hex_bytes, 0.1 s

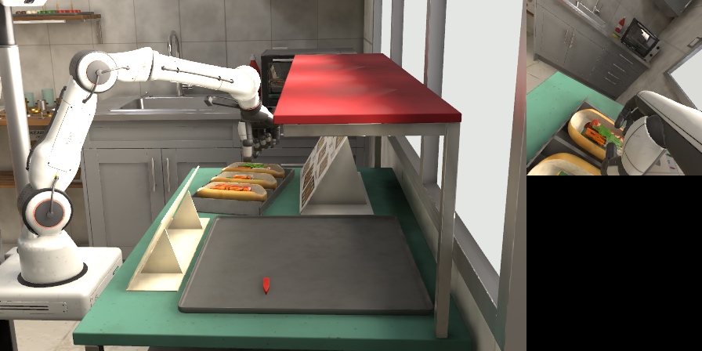R -41 470 1852, 0 100 0, 28 0 96, 20, tips 24 37 155, 24 95 156, 9 62 105, -14 57 94, -31 56 84. Base. Camera 540, -1 27 96, 100 2 0

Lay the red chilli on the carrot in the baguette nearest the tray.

7C37607E37FF7FF84EDFA8098278008027DB801800800800800800800800800800800800800
